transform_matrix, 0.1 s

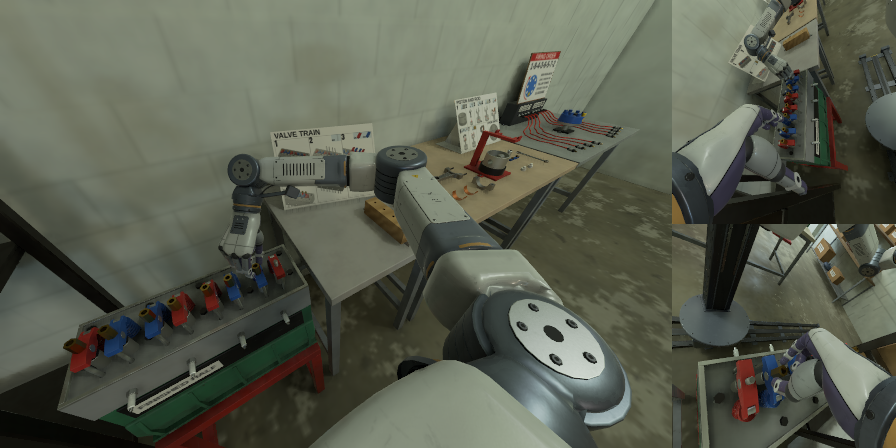R 505 -127 121, 0 1 -100, -65 76 1, 12, tips 15 27 124, 15 66 125, 6 43 74, -10 40 66, -21 39 59. L 410 284 320, 1 0 -100, -34 94 0, 96, tips 15 12 123, 21 -106 124, 4 -106 125, -13 -107 122, -28 -104 102. Base. Head -40 40. Camera 116 -55 549, 59 -49 -65, -64 -77 0
right matrix: -0.757 -0.653 0.002 0.505 -0.653 0.757 0.009 -0.127 -0.007 0.005 -1.000 0.121; gripper: 0.012; thumb: 0.015 0.027 0.124; index: 0.015 0.066 0.125; middle: 0.006 0.043 0.074; ring: -0.010 0.040 0.066; little: -0.021 0.039 0.059
left matrix: -0.939 -0.344 0.006 0.410 -0.344 0.939 -0.002 0.284 -0.005 -0.004 -1.000 0.320; gripper: 0.096; thumb: 0.015 0.012 0.123; index: 0.021 -0.106 0.124; middle: 0.004 -0.106 0.125; ring: -0.013 -0.107 0.122; little: -0.028 -0.104 0.102
base: 0.000 0.000 0.000
head: -0.695 0.701

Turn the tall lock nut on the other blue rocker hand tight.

right matrix: -0.395 -0.919 0.002 0.505 -0.919 0.395 -0.003 -0.127 0.002 -0.003 -1.000 0.121
left matrix: -0.939 -0.344 0.006 0.409 -0.344 0.939 -0.003 0.285 -0.005 -0.005 -1.000 0.320
